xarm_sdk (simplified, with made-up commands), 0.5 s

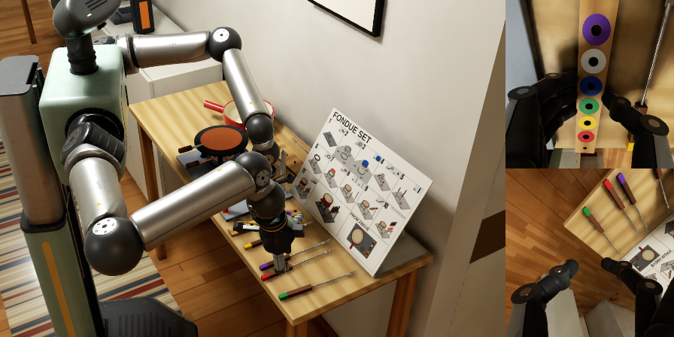R 482 -425 204, 25 23 -94, 30 90 30, 26, tips 0 -23 145, 23 102 129, 0 21 147, -23 103 129. L 497 -76 19, 0 -1 -100, 27 -96 1, 28, tips 0 23 145, 23 -22 147, 0 -22 146, -23 -22 147. Base. Camera 265 -1345 1135, 12 80 -59, 99 -16 -1
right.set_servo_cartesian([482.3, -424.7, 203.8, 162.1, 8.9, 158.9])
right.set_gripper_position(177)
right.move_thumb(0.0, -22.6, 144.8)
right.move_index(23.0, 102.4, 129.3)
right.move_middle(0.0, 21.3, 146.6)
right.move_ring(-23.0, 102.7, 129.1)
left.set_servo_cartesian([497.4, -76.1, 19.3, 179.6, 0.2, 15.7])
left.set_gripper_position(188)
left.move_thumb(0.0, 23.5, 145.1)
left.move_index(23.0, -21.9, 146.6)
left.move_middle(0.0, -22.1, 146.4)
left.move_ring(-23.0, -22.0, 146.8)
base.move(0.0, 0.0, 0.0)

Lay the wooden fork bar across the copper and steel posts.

right.set_servo_cartesian([482.3, -424.6, 204.0, 162.1, 9.0, 158.9])
right.set_gripper_position(176)
right.move_thumb(0.0, -22.7, 144.8)
right.move_index(23.0, 102.0, 130.3)
right.move_middle(0.0, 21.7, 146.6)
right.move_ring(-23.0, 102.8, 129.3)
left.set_servo_cartesian([496.4, -67.5, 93.2, 179.6, 0.3, 16.6])
left.set_gripper_position(88)
left.move_thumb(0.0, 13.9, 142.3)
left.move_index(23.0, -17.0, 145.5)
left.move_middle(0.0, -17.7, 145.4)
left.move_ring(-23.0, -16.2, 145.6)
base.move(-0.1, -0.1, 0.0)
